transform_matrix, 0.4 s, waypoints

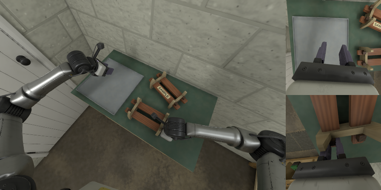R 328 -84 74, 3 8 -100, 96 -27 0, 17. L 556 310 218, 55 -25 -80, -45 -89 -3, 38. Base. Head 15 64. Camera 220 16 702, 42 11 -90, 25 -97 0
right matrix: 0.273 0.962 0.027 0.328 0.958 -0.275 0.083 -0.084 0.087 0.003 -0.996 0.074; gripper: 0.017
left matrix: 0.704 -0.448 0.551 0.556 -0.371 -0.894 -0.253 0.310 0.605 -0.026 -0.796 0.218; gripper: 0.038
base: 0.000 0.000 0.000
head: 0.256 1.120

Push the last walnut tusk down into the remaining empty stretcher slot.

right matrix: 0.273 0.961 0.033 0.328 0.957 -0.275 0.093 -0.084 0.099 0.006 -0.995 0.072; gripper: 0.029
left matrix: 0.704 -0.448 0.550 0.556 -0.371 -0.894 -0.253 0.310 0.605 -0.026 -0.796 0.217
head: 0.254 1.120
